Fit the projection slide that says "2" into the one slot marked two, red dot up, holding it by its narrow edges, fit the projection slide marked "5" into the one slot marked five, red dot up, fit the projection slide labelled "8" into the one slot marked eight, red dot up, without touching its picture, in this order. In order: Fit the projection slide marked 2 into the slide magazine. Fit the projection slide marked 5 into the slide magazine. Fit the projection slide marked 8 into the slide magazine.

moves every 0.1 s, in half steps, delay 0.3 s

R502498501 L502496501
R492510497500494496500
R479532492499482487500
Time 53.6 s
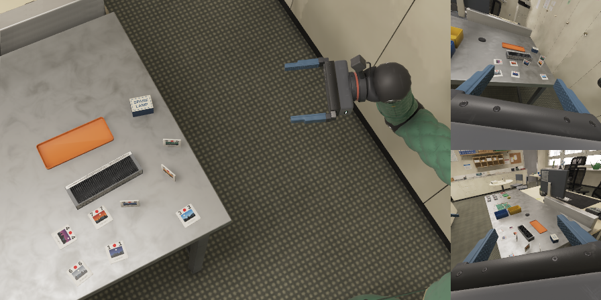C567 R557780402402517493491488599110e665879440 L474823271483525595597488521110e564869143

R461558490500476483500 L503498499
R446576491501474481460
R436588489501476481460
R432592488502478484477e486520480
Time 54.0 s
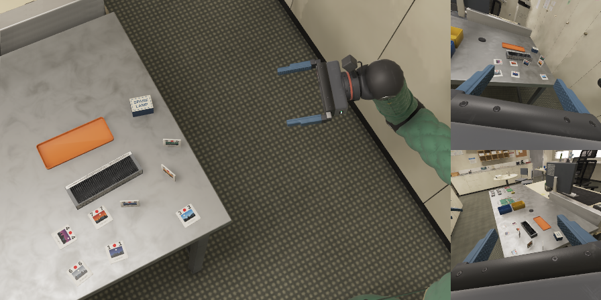C567 R553785401404523485482489598110e666878440 L474823271483525595597488521110e564869143

R434590489501480485500e480522478
R433590490503480486500e476520478
R433590490502482488500
R435588491502484488500
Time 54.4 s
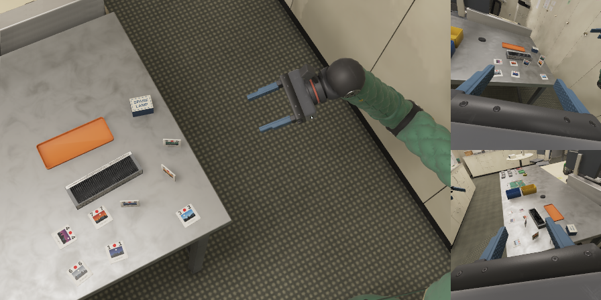C567 R539804399411534470465492593066e666881438 L474823271483525595597488521110e564869143

R435588491502486488500
R433590492504484489500
R433592490504484489500e458512476
R434590493504484489500e451508476
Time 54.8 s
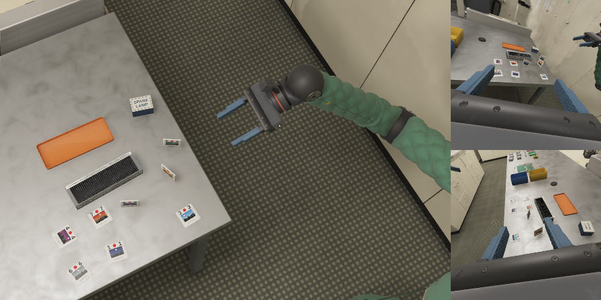C567 R525823397419543459453494588066e662884434 L474823271483525595597488521110e564869143

R437588492507482488500e449504477
R437588492507480486500
R440588491507478486500
R445586493507478486500
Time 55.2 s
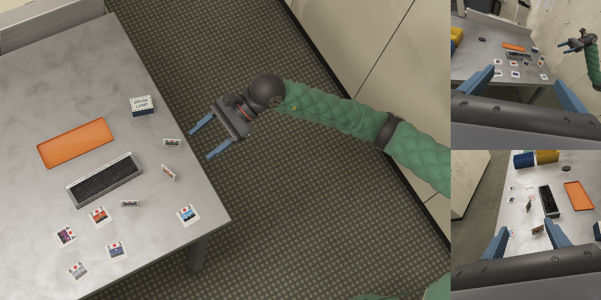C567 R510843395429551451442496581066e654886430 L474823271483525595597488521110e564869143

R457572495509478486500
R472556496509478486500e445484486
R485532499508486490500
R496510499
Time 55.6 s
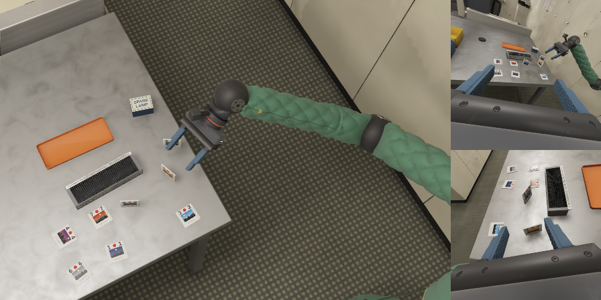C567 R497862393443560444429499571066e644884427 L474823271483525595597488521110e564869143

hold
R504496501500500500500 L504496501
hold
R498502499
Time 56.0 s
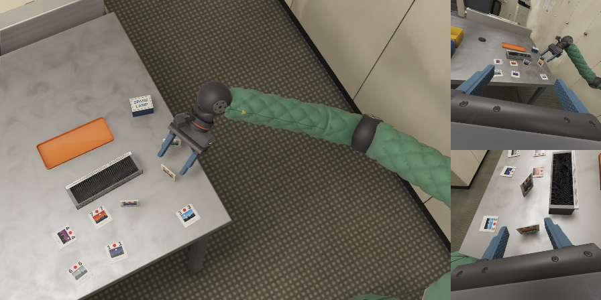C567 R494868393452566442423500564066e637882426 L474823271483525595597488521110e564869143

R495510496
R495516492
R495518492
R496520494
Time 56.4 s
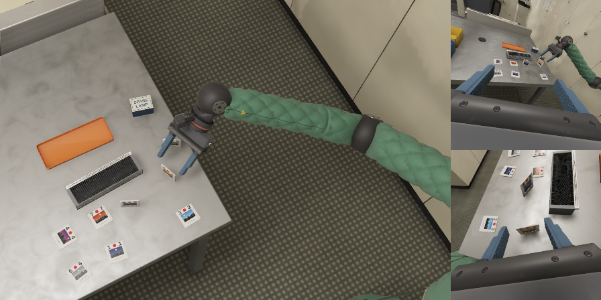C567 R494869392452566442423500564066e637882426 L474823271483525595597488521110e564869143

R497520497
R499516497
R501510498
R502504501
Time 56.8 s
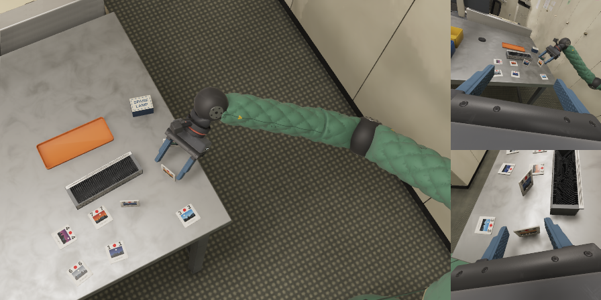C567 R492873391452566442423500564066e636883425 L474823271483525595597488521110e564869143

hold
hold
R502498501500500500480
hold
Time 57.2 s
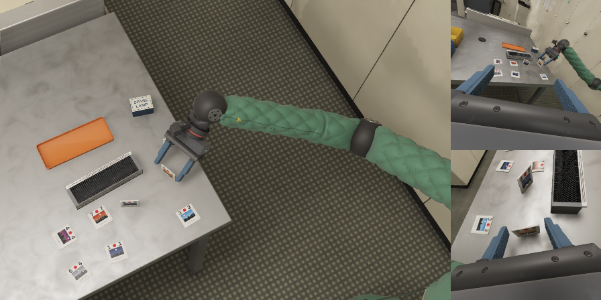C567 R492875390452566442423500564066e637884424 L474823271483525595597488521110e564869143

hold
hold
hold
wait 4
R504498501499500502495
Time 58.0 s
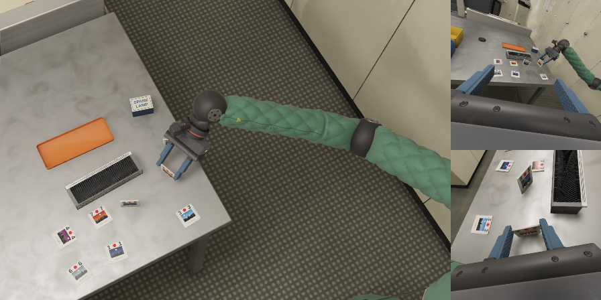C567 R492875390452566442423500564049e636884424 L474823271483525595597488521110e564869143

hold
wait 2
R496472499500502500500
R487448495500506500500
R456440486502510501500e440476484
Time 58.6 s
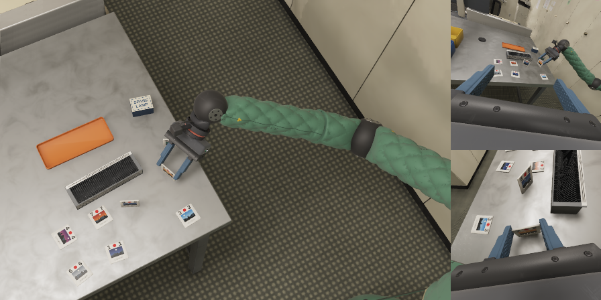C567 R492875390451565442423500564049e637884424 L474823271483525595597488521110e564869143

R425448479500514500500e416476467
R404462471500514500500e405472457
R396474470500514500500e404468454
R395484468502512501500e404466448
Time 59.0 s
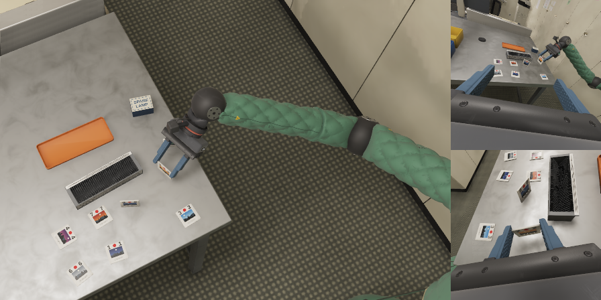C567 R487868389449566444426500567049e631881423 L474823271483525595597488521110e564869143

R398490471502512501500e409466445
R404492471501510503500e416466446
R410494473499510502500e421464448
R419498477500510500500e431466449
